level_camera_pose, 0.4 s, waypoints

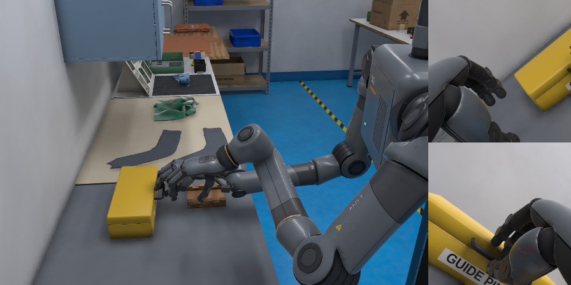R -155 665 1076, -71 70 -6, -70 -71 -5, 15, tips 17 34 123, 26 71 126, 6 59 124, -13 57 121. L -70 570 904, -30 95 2, 95 31 -3, 50, tips 17 -13 123, 27 -80 125, 6 -80 124, -16 -80 121. Base. Camera 1495, 0 43 90, 100 1 0
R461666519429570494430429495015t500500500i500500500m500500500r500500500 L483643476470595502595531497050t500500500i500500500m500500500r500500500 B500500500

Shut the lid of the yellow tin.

R461669519431572494428431494000t501504499i499489498m500501500 L482643476470595502595530497050
